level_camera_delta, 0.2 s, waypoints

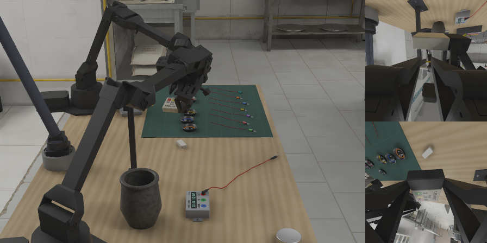R -6 553 1361, -26 87 41, -30 33 -90, 49. L -36 523 1399, -39 26 -89, 91 -7 -42, 16. Camera 720, -1 41 91, 100 1 0

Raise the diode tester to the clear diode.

R500500500500501500491 L506486516503503491509
